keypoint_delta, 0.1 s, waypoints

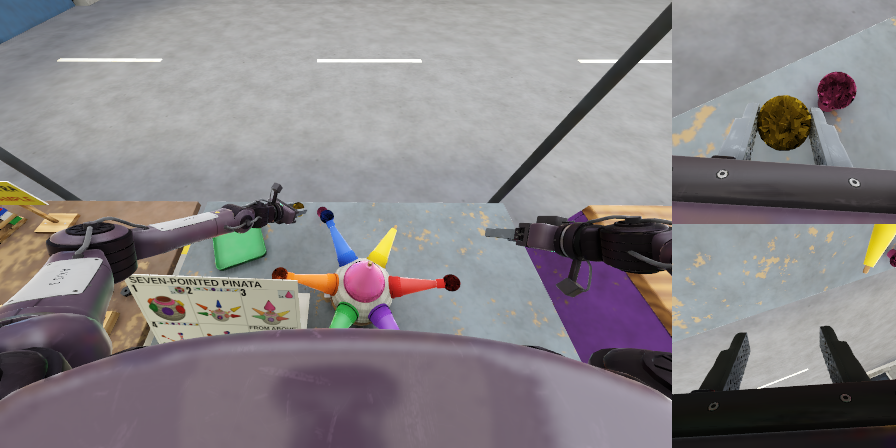R 404 473 269, -26 80 55, -95 -31 0, 62. L -145 698 517, 47 64 60, 81 -5 -59, 43. Base. Head 0 57. Camera 1559, 0 84 54, 100 0 0

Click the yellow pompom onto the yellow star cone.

R501500500498500501498499500 L478389517461555444460569417 B500500499 E501500
